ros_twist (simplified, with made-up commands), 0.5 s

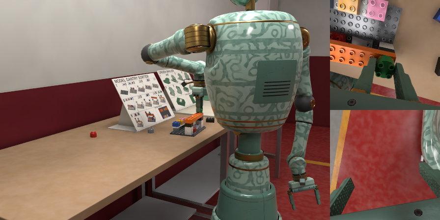R -33 -310 538, -26 -14 -96, 30 93 -21, 110. L 359 75 962, -1 0 -100, 72 -69 0, 30. Base. Camera -1252 835 1301, 93 -33 -19, -33 -94 -1

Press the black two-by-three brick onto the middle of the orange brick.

right_twist: {linear: {x: 0.000, y: 0.000, z: 0.000}, angular: {x: 0.00, y: 0.00, z: 0.00}}
right_gripper: {position: 0.110}
left_twist: {linear: {x: 0.004, y: -0.003, z: 0.033}, angular: {x: 0.00, y: -0.01, z: 0.02}}
left_gripper: {position: 0.046}
cmd_vel: {linear: {x: 0.000, y: 0.000}, angular: {z: 0.000}}
